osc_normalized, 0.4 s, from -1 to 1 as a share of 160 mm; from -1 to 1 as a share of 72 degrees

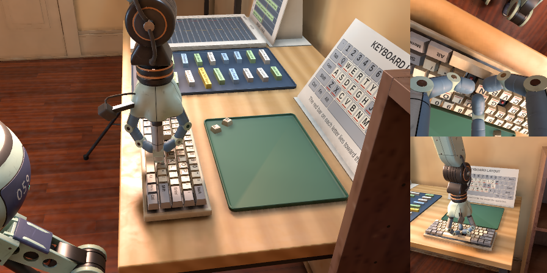R 304 -18 38, 0 0 -100, 0 100 0, 15, tips 0 -14 131, 14 6 132, -14 7 132. Base. Camera 325 -637 480, 8 83 -55, 100 -9 1

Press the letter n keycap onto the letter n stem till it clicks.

[-0.001, 0.000, -0.017, 0.000, 0.000, 0.000, 1.00, 0.000, -0.006, 0.003, 0.000, 0.000, 0.000, 0.000, 0.000, 0.000, 0.000, 0.000, 0.000]
